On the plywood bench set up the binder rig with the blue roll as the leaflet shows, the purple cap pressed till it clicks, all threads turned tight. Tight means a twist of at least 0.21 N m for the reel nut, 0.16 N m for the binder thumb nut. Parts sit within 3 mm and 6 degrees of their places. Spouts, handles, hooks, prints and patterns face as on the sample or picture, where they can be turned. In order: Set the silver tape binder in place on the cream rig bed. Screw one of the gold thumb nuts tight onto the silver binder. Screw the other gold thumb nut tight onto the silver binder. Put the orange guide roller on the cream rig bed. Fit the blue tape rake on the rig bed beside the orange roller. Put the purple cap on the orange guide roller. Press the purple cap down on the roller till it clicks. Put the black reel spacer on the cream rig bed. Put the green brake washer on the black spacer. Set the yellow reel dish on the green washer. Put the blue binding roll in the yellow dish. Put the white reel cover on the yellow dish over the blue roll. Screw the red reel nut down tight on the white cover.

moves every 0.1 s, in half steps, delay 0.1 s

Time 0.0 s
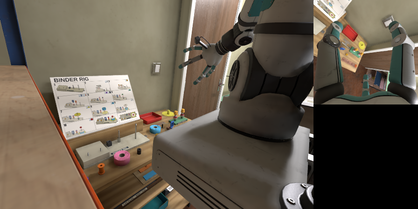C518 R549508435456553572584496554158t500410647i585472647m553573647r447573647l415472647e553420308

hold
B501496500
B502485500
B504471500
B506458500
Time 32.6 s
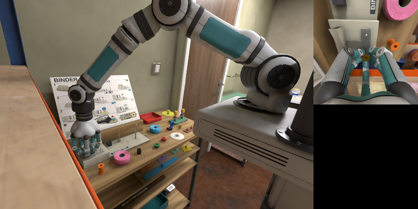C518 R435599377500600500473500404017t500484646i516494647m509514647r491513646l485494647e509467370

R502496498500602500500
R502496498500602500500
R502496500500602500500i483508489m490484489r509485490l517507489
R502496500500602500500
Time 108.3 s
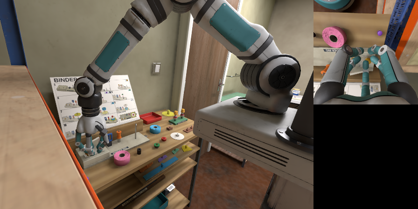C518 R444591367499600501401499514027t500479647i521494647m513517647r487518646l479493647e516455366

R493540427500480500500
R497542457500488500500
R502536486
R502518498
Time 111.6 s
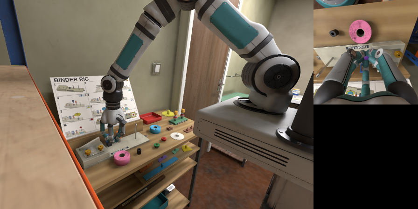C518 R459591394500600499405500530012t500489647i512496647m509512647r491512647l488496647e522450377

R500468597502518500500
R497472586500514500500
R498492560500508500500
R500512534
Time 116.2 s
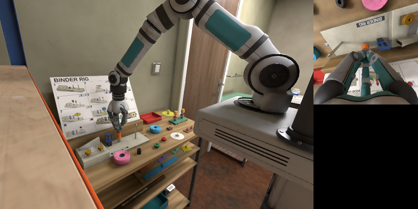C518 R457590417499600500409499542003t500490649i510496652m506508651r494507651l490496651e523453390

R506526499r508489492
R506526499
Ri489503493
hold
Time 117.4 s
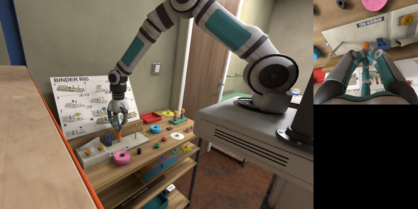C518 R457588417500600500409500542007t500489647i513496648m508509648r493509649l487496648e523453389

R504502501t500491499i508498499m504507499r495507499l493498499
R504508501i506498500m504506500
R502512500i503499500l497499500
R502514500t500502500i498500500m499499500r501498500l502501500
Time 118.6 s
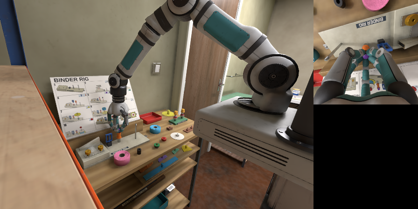C518 R457592417500600500409500542014t500485647i515496648m509512648r491512648l486495648e522455390

Rt500512493i484505489m489484489r512483488l518506489
Rt500512493i483506488m488484488r513482487l519506488
Rt500512493i482506488m488483487r513482486l520506487
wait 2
R502496498
R502498498t500509495i487505492m490487491r510486490l515504491
Rt500503498i495502497m497496497r503495497l505502497
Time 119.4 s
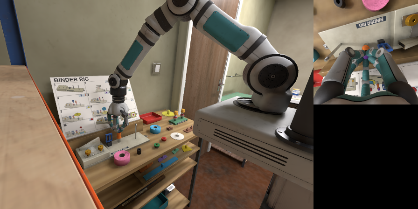C518 R457593417500600500409500542011t500487646i513496646m508511646r492511647l487496646e522455390

R504496499t500499500i501500500m500501500r500501500l499500500
Rm501501500r500501500
Rt500499500i501500500
Rm501500499r500500499l500500499
R502498500t500497499i503499499m502502499r499502499l498499499
Rt500495500i504498500m503504499r496505499l494497499
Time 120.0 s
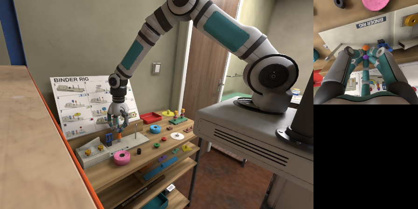C518 R458592417500600500409500542016t500485646i515496647m510513647r491513648l485496647e522455390

Rm503504500r496505499
Rt500497501r497503500
Rm501501501r499501500l499500501
R504494501i501500500
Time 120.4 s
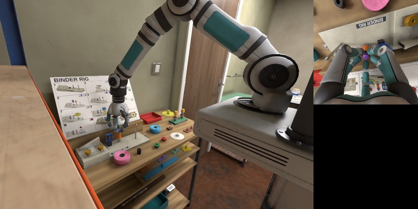C518 R458592417500600500409500542026t500480646i519494646m513517646r487518646l480493646e522455390

R506480497r500499500
R515470492t500498500i503499500m501501500r499501500l498499500
R543482477500502500500t500497500i503499500m501502500r499502500
R573500461500504500500r499502500
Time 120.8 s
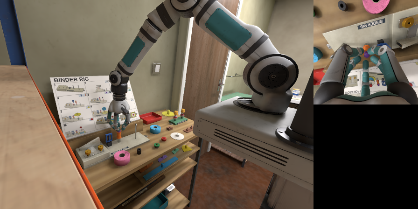C518 R460589416500600500410500543027t500479646i520493646m513518647r487518647l480493647e524452389

R589510451500504500500
R591516447500506500500l499500500
R583524446
R571530448500504500500
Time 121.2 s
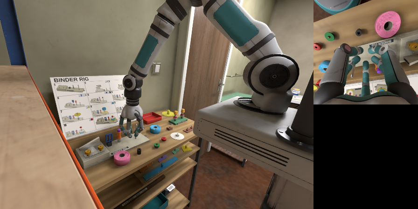C518 R479592405500600500411500546031t500477646i522493647m514519647r486519647l478493647e530444385

R547534466
R522534485
R509522495
hold
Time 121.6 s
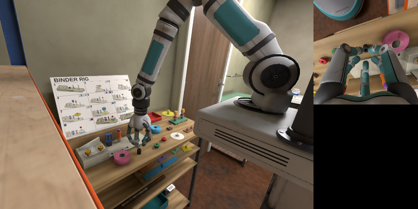C518 R487599399500600500412500547031t500477646i522493647m514519647r486519647l478493647e529444383

hold
hold
R502508500
R502520500
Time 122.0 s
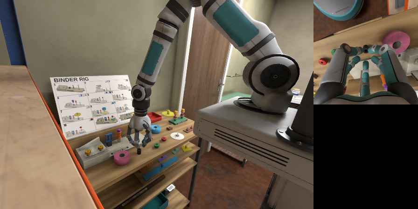C518 R487600399500600500412500547031t500477646i522493647m514519647r486519647l478493647e529445384

R502528498
R502530498t500501500i499500500m499498500r501499500l502501500
R502526500500500500500t500504500i495501500m497495500r503496500l505502500
R504520501
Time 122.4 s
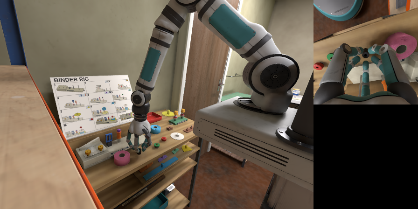C518 R487606398500600500412500547030t500477646i522493647m513518647r487519647l478493647e525449385

R502510500t500504500i495502500m496495499r503496500l505501500
Rt500504500i495502500m496495499r503496500l505501500
Rt500504500i495502500m496496500r503496500l505502500
R504498501t500504500i495502500m499500500r503495500l501500500
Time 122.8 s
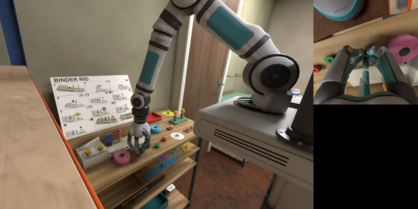C518 R487609398500600500412500547018t500482646i516495647m510513647r490514647l483494647e523451385

Rt500501500i498501499m498498499r501498499l503501499
Rt500504497i492503495m495493495r505493495l509503495
R502498498t500508495i487504492m491488492r508489492l515505492
R502484498t500510494i484505490m490486490r510487490l517506489
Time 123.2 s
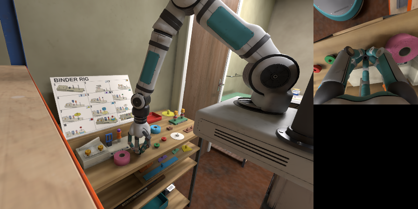C518 R487609398500600500412500547016t500484646i515495647m509512647r491513647l484494647e523451385

R502466502i485505491l516506490
R498448518500506500500m491487491r509488491
R491436537500512500500r508488492
R485432555500520500500
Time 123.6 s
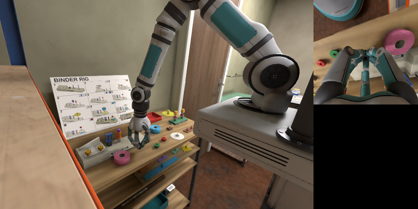C518 R486600401500600500413500550014t500484646i514495647m509512646r492513646l485495647e527447385

R484434564500526500500
R481434568500528500500
R481434568500528500500
R484436564500524500500
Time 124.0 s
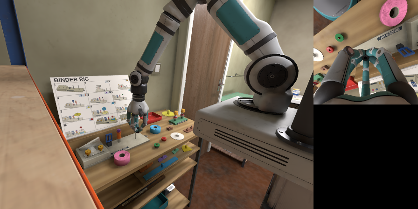C518 R482586415500600500425500566014t500484646i514495647m509512646r492513646l485495647e535441388

R487446559500516500500
R491474541500510500500
R495502524
R499508510
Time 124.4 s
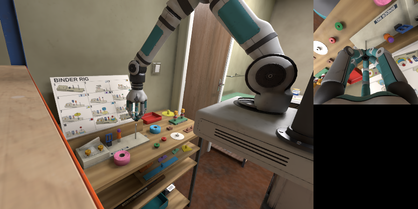C518 R479578426500600499433501574014t500484646i514495647m509512646r492513646l485495647e539439391

hold
Ri485506491r507487492
hold
hold
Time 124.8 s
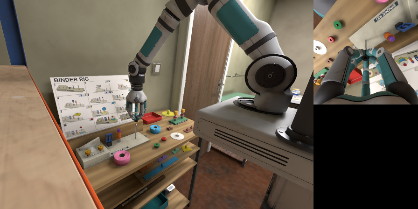C518 R478578427500600500432500574014t500484646i514495647m509512646r491512646l485495647e538440392

R502510498
R504520499
R504522499
R504518501
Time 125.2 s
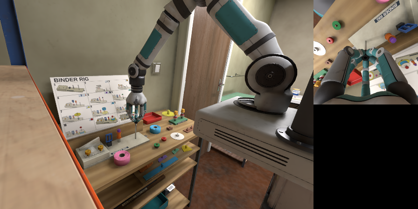C518 R478581427500600500432500574014t500484646i514495647m509512646r491512646l485495647e537442392

R502510500
hold
hold
R504496501
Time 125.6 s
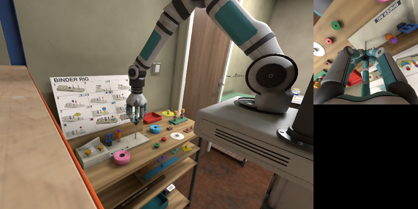C518 R478583427500600500432500574014t500484646i514495646m509512646r491512646l485494647e536443393

R504482499
R504480499l515507491
hold
hold
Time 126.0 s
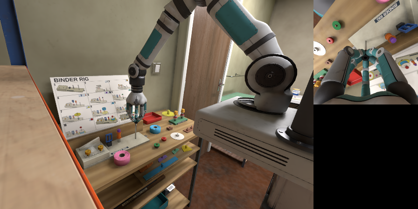C518 R479581426500600500432500574014t500484646i514495646m509512646r491512646l485495647e537441392

hold
hold
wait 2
R502502500
R502504500
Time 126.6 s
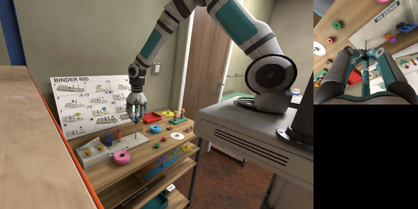C518 R478581427500600500432500574014t500484646i514495646m509512646r491512646l485495647e537441392

R502504500
R502502500
R502502500
R502502498
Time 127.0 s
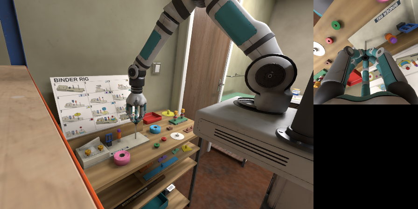C518 R478582427500600500432500574014t500484646i514495646m509512646r491512646l485495647e536442393

R504502499
R504502499
hold
R504500501
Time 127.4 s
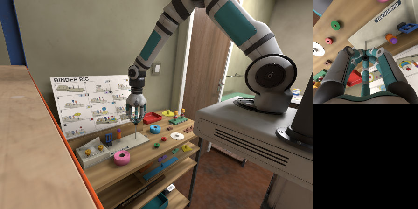C518 R478583427500600500432500574014t500484646i514495646m509512646r491512646l485495647e536442393

hold
R504498501
R502498500
hold
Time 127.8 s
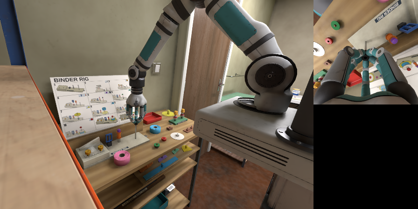C518 R478583427500600500432500574014t500484646i514495646m509512646r491512646l485495647e536443393

hold
R502498498
hold
hold
